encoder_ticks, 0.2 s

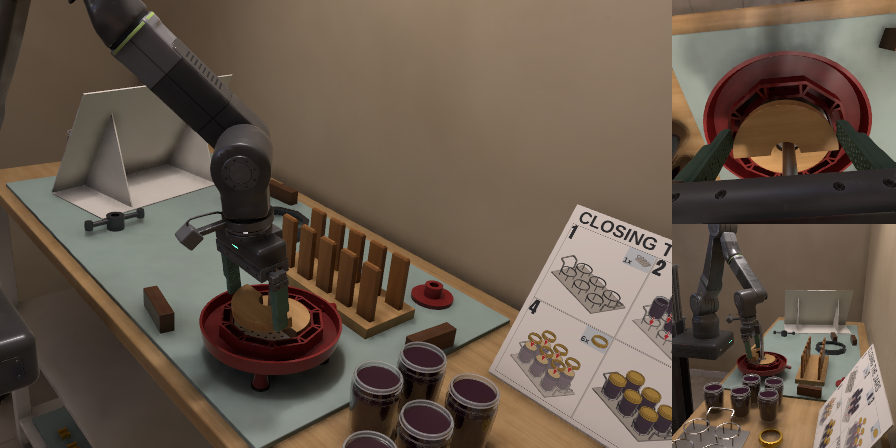R joints 33 35 97 7 41 142, 425 -292 115, 15 0 -99, 0 100 0, 107. Torso joints 520. Base. Camera -44 -929 600, 63 66 -40, 75 -66 10
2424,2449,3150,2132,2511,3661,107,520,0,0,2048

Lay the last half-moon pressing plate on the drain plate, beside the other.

2421,2447,3152,2132,2511,3664,98,520,0,0,2048
